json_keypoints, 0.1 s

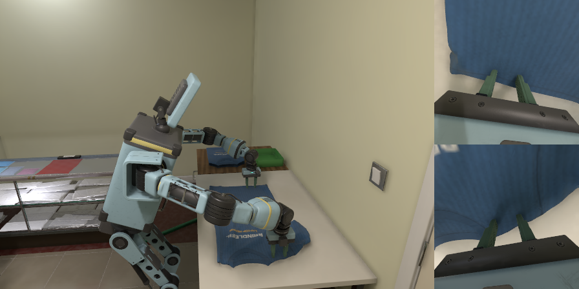R 584 -339 14, 0 1 -100, 100 2 0, 41. L 589 273 15, 1 -1 -100, -100 -2 -1, 41. Base. Camera 242 -1270 875, 8 94 -34, 100 -9 -1
{"right": {"points": [584.0, -339.6, 134.4, 553.2, -339.0, 14.4, 614.6, -338.0, 14.4]}, "left": {"points": [588.6, 274.5, 134.7, 559.0, 272.9, 14.5, 619.6, 274.0, 14.9]}, "base": [0.0, 0.0, 0.000]}

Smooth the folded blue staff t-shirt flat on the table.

{"right": {"points": [583.0, -340.2, 132.4, 553.9, -339.6, 12.5, 611.4, -338.7, 12.3]}, "left": {"points": [587.6, 273.9, 132.7, 559.3, 272.3, 12.6, 616.9, 273.4, 12.8]}, "base": [0.0, -0.1, 0.000]}
